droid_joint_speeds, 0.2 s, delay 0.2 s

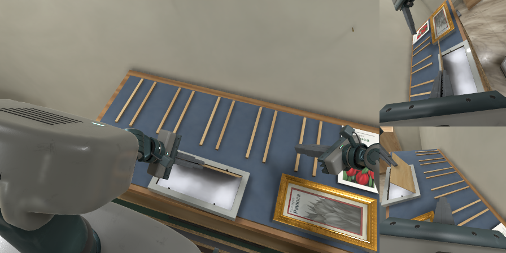R joints 29 51 -31 95 -90 59 -45, 652 -287 153, 37 67 -65, 87 -49 0, 0. L joints 29 32 -56 128 -148 67 -31, 511 -5 129, 43 -58 -69, -84 2 -54, 2. Torso joints 773. Base. Camera -16 -173 1004, 59 22 -78, 34 -94 -1

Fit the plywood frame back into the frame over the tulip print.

[0.00, 0.00, 0.00, 0.00, 0.00, 0.00, 0.00, 1.00, 0.01, 0.00, 0.00, 0.00, 0.01, 0.01, 0.00, 0.79, 0.000, 0.000, 0.000, 0.00]
